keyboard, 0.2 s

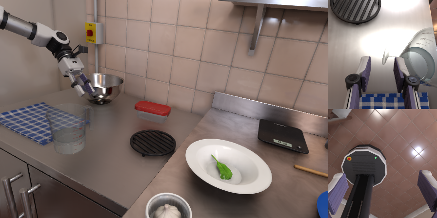R 86 136 -95, 0 100 0, 32 0 -95, 96. L -267 267 726, 59 71 -38, -47 -8 -88, 34. Camera 377, 4 39 92, 99 -11 0

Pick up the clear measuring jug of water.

L> a18 f26 w3 e2 l5 x1
